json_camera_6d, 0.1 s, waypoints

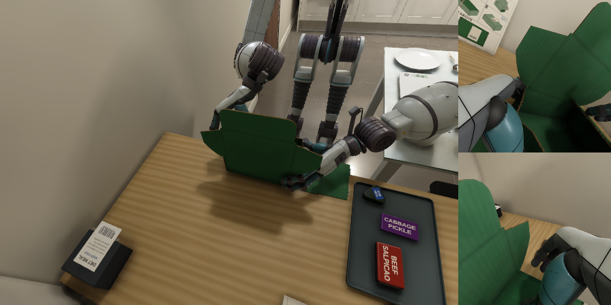R 13 -42 721, 11 94 33, -96 2 26, 62, tips 22 16 153, 30 98 155, 6 98 154. L 201 25 726, -78 2 62, 39 -76 51, 119, tips 20 24 143, 31 -146 141, 6 -145 145. Base. Camera 1500, -13 -60 -79
{"right": {"position": [0.013, -0.042, 0.721], "rotation": [-0.239, 0.345, -0.908, -0.965, 0.022, 0.262], "gripper": 0.062, "thumb": [0.022, 0.016, 0.153], "index": [0.030, 0.098, 0.155], "middle": [0.006, 0.098, 0.154]}, "left": {"position": [0.201, 0.025, 0.726], "rotation": [-0.486, -0.645, -0.590, 0.391, -0.764, 0.514], "gripper": 0.119, "thumb": [0.020, 0.024, 0.143], "index": [0.031, -0.146, 0.141], "middle": [0.006, -0.145, 0.145]}, "base": [0.000, 0.000, 0.000]}

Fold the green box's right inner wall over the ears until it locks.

{"right": {"position": [0.016, -0.017, 0.729], "rotation": [-0.346, 0.306, -0.887, -0.938, -0.080, 0.338], "gripper": 0.061, "thumb": [0.022, 0.015, 0.153], "index": [0.030, 0.098, 0.155], "middle": [0.006, 0.098, 0.154]}, "left": {"position": [0.201, 0.025, 0.726], "rotation": [-0.485, -0.643, -0.593, 0.381, -0.765, 0.519], "gripper": 0.119, "thumb": [0.021, 0.026, 0.143], "index": [0.031, -0.145, 0.142], "middle": [0.006, -0.144, 0.146]}, "base": [0.000, 0.001, 0.000]}
